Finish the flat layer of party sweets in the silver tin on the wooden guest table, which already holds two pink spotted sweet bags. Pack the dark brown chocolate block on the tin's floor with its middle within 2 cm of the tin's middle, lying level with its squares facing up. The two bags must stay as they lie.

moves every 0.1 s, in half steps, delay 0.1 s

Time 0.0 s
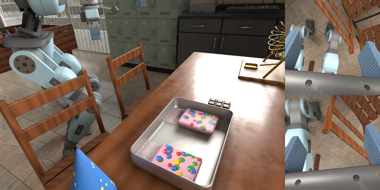C531 R446543452500600500525500403094e417437377 L497521556500600500526500403094e443485640

hold
R511500493500502500500
R528500484501506498493
R550502471500510496500
R571502458500514496496
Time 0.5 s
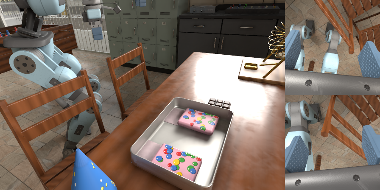C531 R452543448502600500521500402087e416435377 L497521556500600500526500403094e443485640

R583500449500518496500
R589500448501520494495
R592502447501520494500
R593502446500520493496e504526493
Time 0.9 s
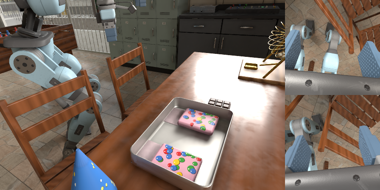C531 R469543438505600501509500400078e416436377 L497521556500600500526500403094e443485640

R591502445500520493500e505534491
R590502446500520493497e508542491
R590502446500520493500e511548493
R590502446499520495497e515550495
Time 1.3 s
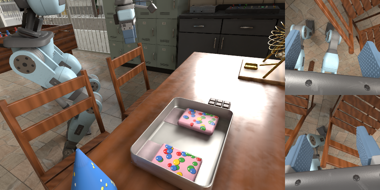C531 R492544425510599500491500400071e417447374 L497521556500600500526500403094e443485640

R593502446499520495500e527530505
R593502446497518494500e544496519
R592502447497518494500e556476531
R592500447498520492500
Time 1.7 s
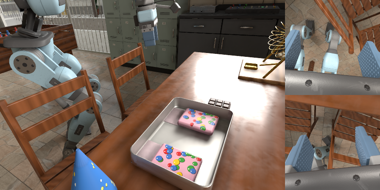C531 R512544412514599497477500403068e427448378 L497521555500600500526500403094e443485639

R593500446498520492500
R593502446497520494497
R593504446497520494500
R592502447497518494500
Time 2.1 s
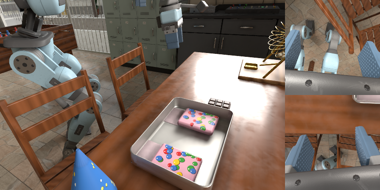C531 R530544402517598493464500407065e437446385 L497521556500600500526500403094e443485640

R589502448497518494500
R582502451497518494500
R567504461498514496500e557514550
R548504475498510496500e553494555
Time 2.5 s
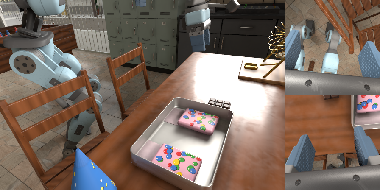C531 R550545389520597489450500413065e454450397 L497521555500600500526500403094e443485640

R529500487e538486546
Re517492522
R501498498
hold
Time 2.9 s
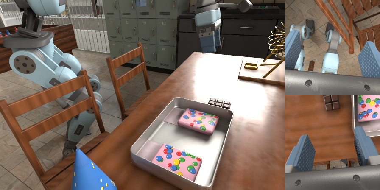C531 R554545388521597488448500414065e459449403 L497521556500600500526500403094e443485639

hold
hold
L500502500
R500508500e502506501 L500508500e500508500
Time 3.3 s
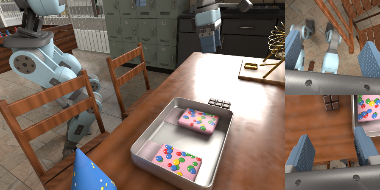C531 R554545388521597488448500414065e459449403 L497521556500600500526500403094e443485640

R500520500e501518503 L500518500e500518500
R500532500e500532500 L500532500e500532500
R500542500e500540500 L500542500e500540500
R500552500e503546502 L500550500e500546500
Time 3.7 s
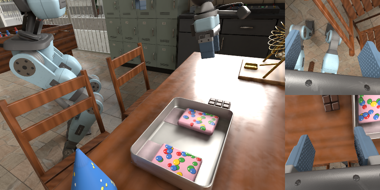C531 R553552388521597488448500414065e459455403 L497528556500600500526500403094e443491640

R500550500e502546501 L500548500e500546500
R502544501e500544500 L500546500e500544500
R500542500e500542500 L500542500e500542500
R500540500e500540500 L500540500e500542500
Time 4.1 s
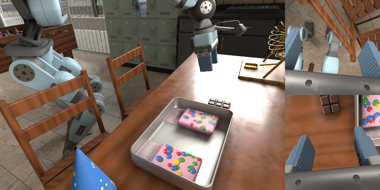C531 R554563388521597488448500414065e459465403 L497538556500600500526500403094e443501640

R500536500e498538499 L501536498e501538498
R500540500e500542500 L501540498e500540500
R500542500e500542500 L500542500e500542500
R500540500e500540500 L500540500e500540500
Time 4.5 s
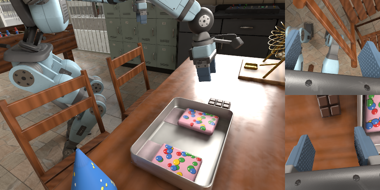C531 R553570388521597488448500414065e459472403 L497546555500600500526500403094e443508639

R500540500e498540499 L500540500e500540500
R500540500e500542500 L500542500e500542500
R500544500e500542500 L500544500e500544500
R500540500e500540500 L500538500e500540500
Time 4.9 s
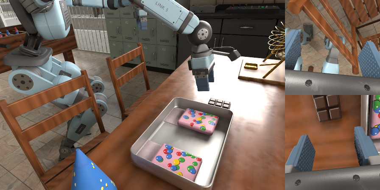C531 R554580388521597488448500414065e459481403 L497556556500600500526500403094e443517639

R500530500e497534498 L500528500e502534501
R500516500e497522498 L500516500e502522501
hold
hold
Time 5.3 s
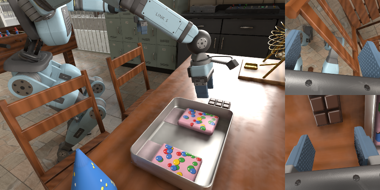C531 R554585388521597488448500414065e459488403 L497561555500600500526500403094e443525639

hold
hold
hold
hold
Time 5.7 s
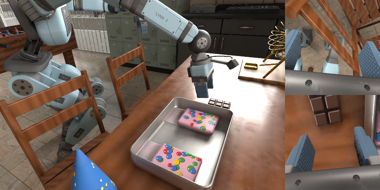C531 R554585388521597488448500414065e459488403 L497561556500600500526500403094e443525639

hold
R500500500e497504498 L500500500e500506500
Re493508496 Le502510501
Re491512495 Le503512499
R500498500e490512497 L500498500e503514499
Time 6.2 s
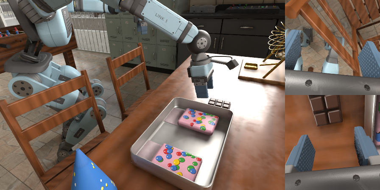C531 R554585388521597488448500414065e458489403 L497561556500600500526500403094e443526639

Re490514497 Le503516499
Re490516497 Le503518499
Re490518497 Le503518499
Re489520496 Le504520498
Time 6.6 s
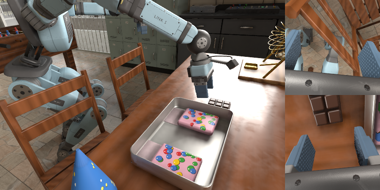C531 R553585388521597488448500414065e456493402 L497561556500600500526500403094e444529639

Re489522496 Le502518497
Re490522497 Le502520497
Re490522497 Le502520497
Re492520498 Le502516497
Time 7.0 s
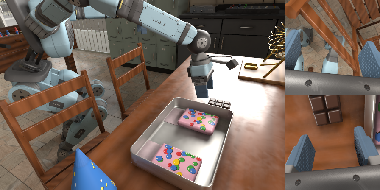C531 R553585388521597488449500414065e454497401 L497561555500600500526500403094e445534639

Re494518499 Le501514498
Re494516499 L500502500e501512498
R500502500e496514500 Le501510498
Re497508501
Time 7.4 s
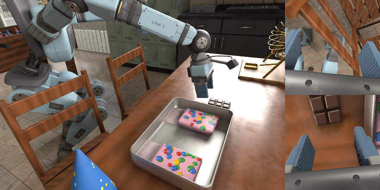C531 R553585387521597488448500414065e451502400 L497561555500600500526500403094e445537638

hold
hold
hold
hold
hold
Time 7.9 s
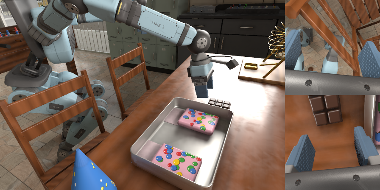C531 R553585387521597488448500414065e451502401 L497561555500600500526500403094e445538638

R503502499
R518506492498500496500
R534514485495498492500
R542530483495498492500
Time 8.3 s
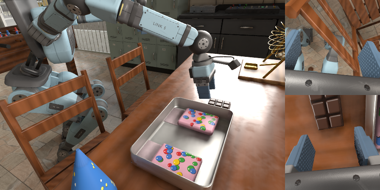C531 R557586386523596486449500414065e454505402 L497561556500600500526500403094e445538638

R542544481495498492500
R530544485
R517534491
R506518497
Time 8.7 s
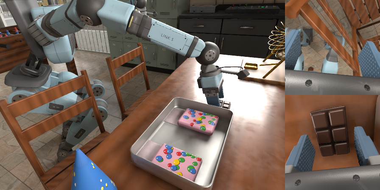C531 R564594383526595484450500414065e459512405 L497561555500600500526500403094e445538638

hold
hold
R498500499500500500481
hold
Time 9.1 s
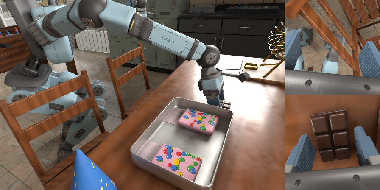C531 R564596383527595484450500414065e461514406 L497561556500600500526500403094e445538638

R500500500
hold
hold
hold
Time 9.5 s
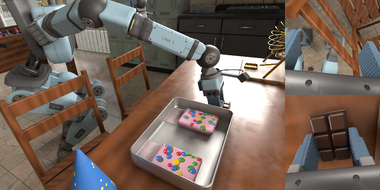C531 R564596383527595484450500414049e460514406 L497561556500600500526500403094e445538638

R500482500500500500496
R500462500
R499436502
R497420498
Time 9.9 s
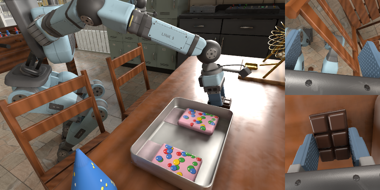C531 R564590383527595484450500414049e460512405 L497561555500600500526500403094e445538638

R482422483
R467436466500502500500
R450466447e450476459
R437492435500502500500e441486451
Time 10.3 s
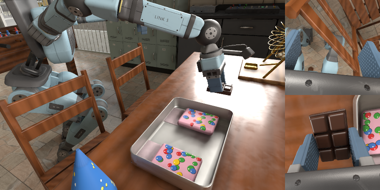C531 R557574376527595484449500414049e450503399 L497561556500600500526500403094e445538638

R432502430
R432502430500502500500
R431502429
R431504429500502500500
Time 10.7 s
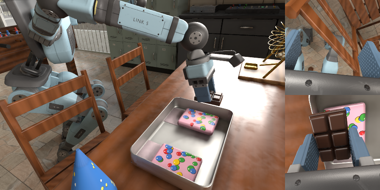C531 R542575360527595484448500414049e435504386 L497561556500600500526500403094e445538638

R432504430500504500500e438516456
R436508432e441518463
R445524444e454526468
R458542457
